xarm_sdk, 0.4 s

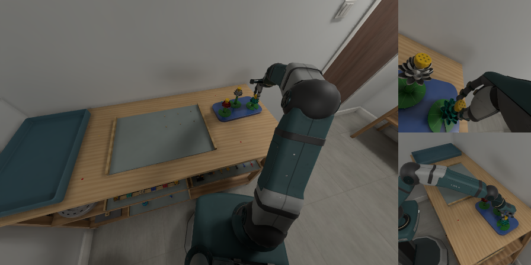R 720 -101 106, 0 0 -100, 99 -17 0, 3, tips 6 34 125, 25 60 126, 7 45 68. Camera 14 180 616, 60 6 -80, 10 -99 0
arm.set_servo_cartesian([719.7, -100.9, 106.4, 179.8, 0.1, 80.2])
arm.set_gripper_position(30)
arm.move_thumb(6.0, 34.1, 125.4)
arm.move_index(25.5, 60.2, 125.7)
arm.move_middle(6.8, 44.7, 68.4)

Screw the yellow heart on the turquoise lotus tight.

arm.set_servo_cartesian([719.4, -101.1, 106.0, 179.9, 0.1, 80.2])
arm.set_gripper_position(0)
arm.move_thumb(19.8, 46.6, 120.2)
arm.move_index(17.8, 49.0, 120.7)
arm.move_middle(6.8, 44.7, 68.0)
